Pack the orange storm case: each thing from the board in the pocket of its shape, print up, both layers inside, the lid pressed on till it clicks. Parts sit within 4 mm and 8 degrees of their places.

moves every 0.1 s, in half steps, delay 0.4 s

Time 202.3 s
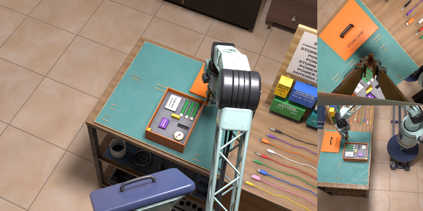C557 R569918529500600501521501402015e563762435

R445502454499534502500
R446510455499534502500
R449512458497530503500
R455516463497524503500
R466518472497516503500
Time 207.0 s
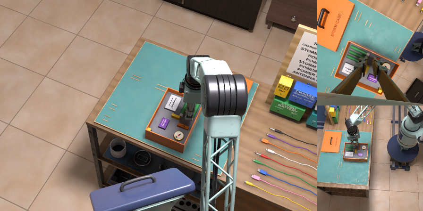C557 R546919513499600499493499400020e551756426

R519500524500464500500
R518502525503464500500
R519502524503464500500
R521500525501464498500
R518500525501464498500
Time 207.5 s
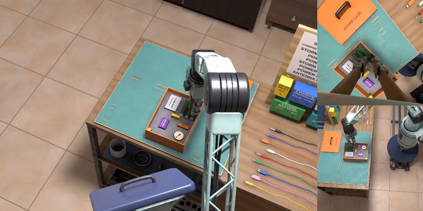C557 R552919520500600499529499404025e554759430

R519502524500464500504
R521502525500464500500
R519504524503464500506
R516500524503464500500
R519502524501464498500
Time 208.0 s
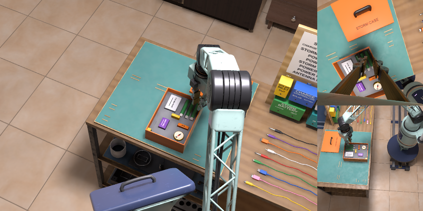C557 R557919527500600499560500420025e556762434

R521504525501464498500
R518504525500464500500
R518502525500464500500
R518502525501464498503
R519502524503464500500
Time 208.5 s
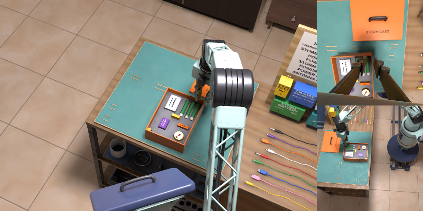C557 R562919534500600499585500447031e559765439

R519504524503464500500
R519504524501464498500
R518504525501464498500
R519506524500464500500
R519504524502466501500
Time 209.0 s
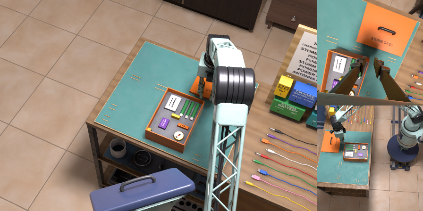C557 R567920541500600499598500480034e562770444

R518504525503466500500
R518504525503464500500
R519506524500464500500
R521504525501464498500
R519504524501464498500
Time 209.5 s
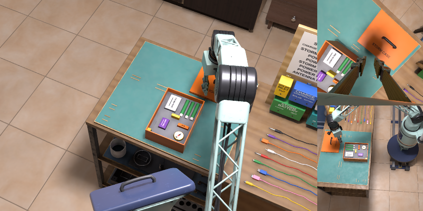C557 R573921548500600499599501515034e565774449

R519504524503464500500
R519508524502464501500
R519506524500464500500
R518506525501464498500
R516508524503464500500
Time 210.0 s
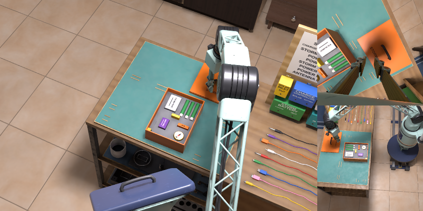C557 R578922555500600499587501549034e568779453

R518506525503464500500
R516506518501472498500
hold
R502500501
hold
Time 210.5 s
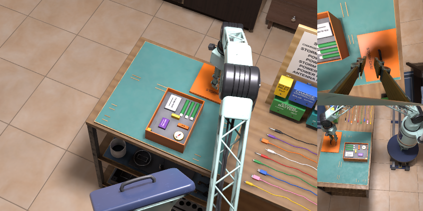C557 R583924561499600499565501576034e571785458

hold
R510506513500486500500
R519510527500474500500
R523516529500480500500
R519512524502490501500
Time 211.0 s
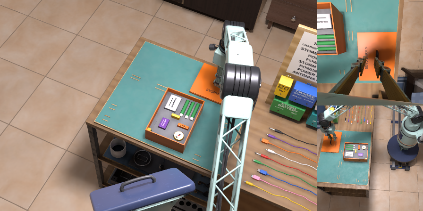C557 R585925564500600499555500584034e572787460

R513512519
R507510511501498498500
R502506504
hold
hold
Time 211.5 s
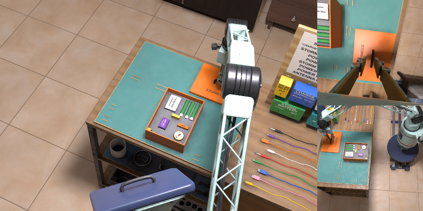C557 R589927569500600499542501591034e574793464

hold
R500508500
R500518500
R501534498
R503542500
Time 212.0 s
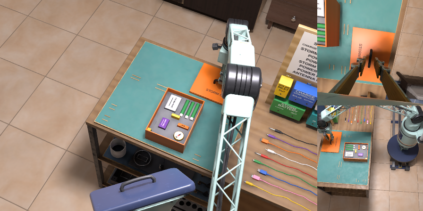C557 R590929571500600500541500591034e575794465

R502538501
R500528500
R498518499
R500512500
R500506500
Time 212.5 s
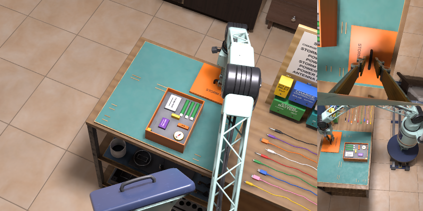C557 R591935571500600499541500591034e575797467

hold
hold
R500502500500500500490
R500502500500500500490
R500502500500500500490
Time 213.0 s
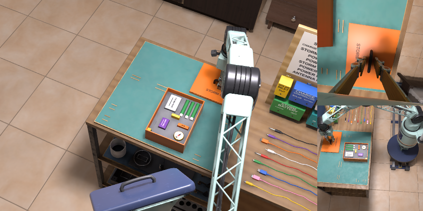C557 R591940571500600500541500591034e575799468

R500502500500500500473
hold
hold
hold
hold
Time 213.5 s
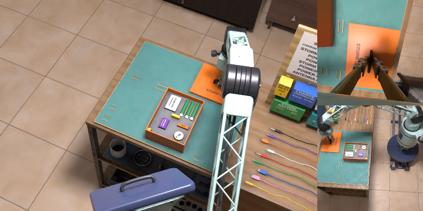C557 R591940571500600500541500591024e575799468

hold
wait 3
R500488500
R500476500
R498458499500506500500
R495446496500512500500
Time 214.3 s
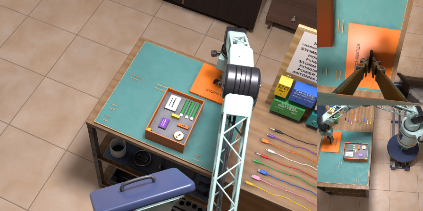C557 R591940571500600500541500591010e575799468

R489438488500520500500
R483440480500528500500
R476446472499534502500
R470450467497534500500
R465458463497534500500
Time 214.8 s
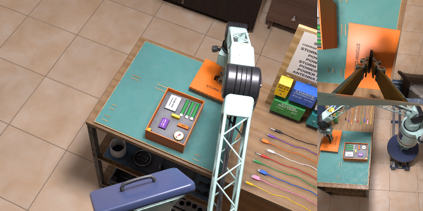C557 R590931570500600500547500588010e575795466

R462464458497536500500
R461470457497536500500
R457474454499534502500
R459480453497534503500
R457482451496534502500
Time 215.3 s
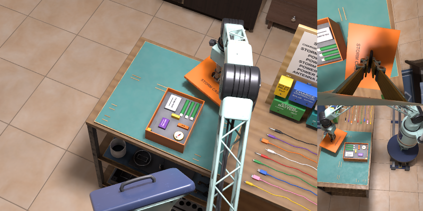C557 R582918561501600501574499568010e570783456

R456488453496534502500
R456490453497534500500
R456492453499536502500
R454494449497536503500
R456496450496534502500
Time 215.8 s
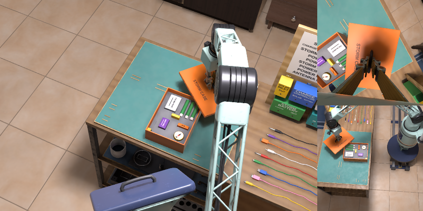C557 R570912548500600501592499538010e564771445

R457500451496534502500
R456502453497534500500
R456502453499534502500
R454504452499534502500
R457506451497534503500
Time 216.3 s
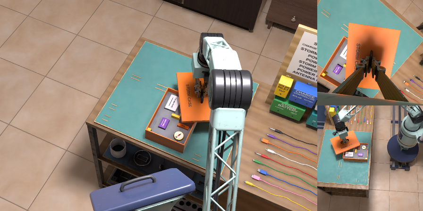C557 R558911535500600501600500504010e557763436

R457510454496530502500
R461510457496524502500
R468512463499516502500
R476514472499506502500
R483512483
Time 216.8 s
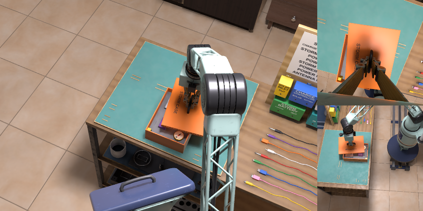C557 R546913521500600501595500470010e551757428

R492508491
R498504496
R500502500
hold
R500498500500502500500
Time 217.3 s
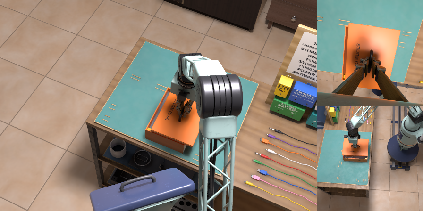C557 R538917514500600500592500461010e547755425

hold
hold
R491500505
R478500511
R469502513
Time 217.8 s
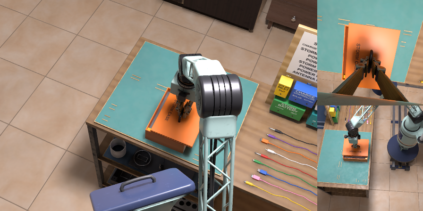C557 R538918513500600500592500460010e547755425

R467504512
R477508509
R491508505
R497508500502502501500
R500508500
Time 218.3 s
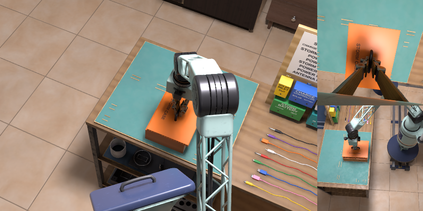C557 R533918515500600499592499460010e545757427

R500508500
R500506500
R500502500
hold
hold
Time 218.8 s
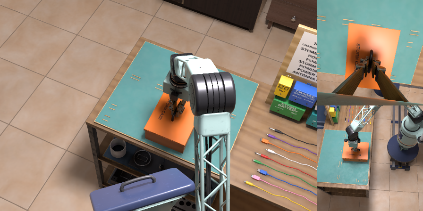C557 R531921516500600500591500459010e543758429

R500502500
R500508500
R500512500
R498514499
R498518499
R500520500
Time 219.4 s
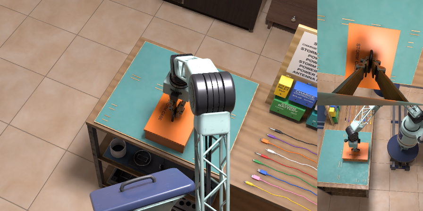C557 R531922516500600500591500459010e543759430

R500520500
hold
hold
R500514500
R500508500
R500502500
R500496500
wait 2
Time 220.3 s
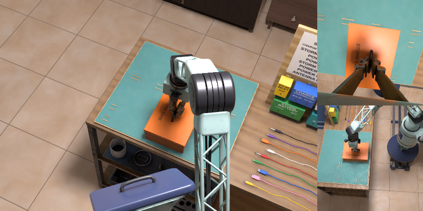C557 R531923516500600500591500459010e543759430

R500498500
R500502500500500500530
hold
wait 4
R498502499
R498494499
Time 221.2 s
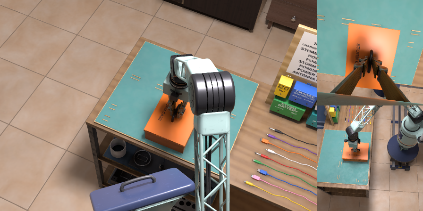C557 R531923516500600500591500459027e543759430

R500480500
R500456500
R500434500
R500420500
R500418500
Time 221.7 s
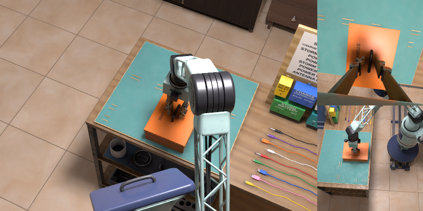C557 R531922516500600500591500459040e543759429

R500418500
R500424500
R500440503
R500458500
R500474500
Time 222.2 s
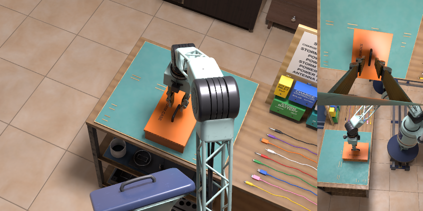C557 R531904517500600501591500459040e544752420

R500484500
hold
R500498500
hold
R500500500
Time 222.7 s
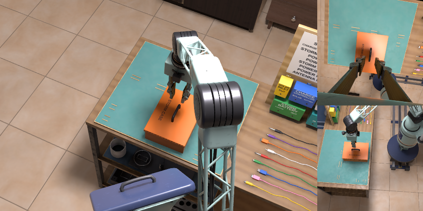C557 R531889516500600500591500459040e545748413

hold
hold
hold
hold
hold
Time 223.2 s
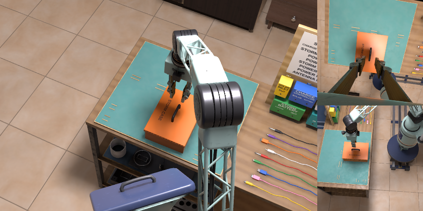C557 R531888516500600500591500459040e545748413

hold
hold
hold
hold
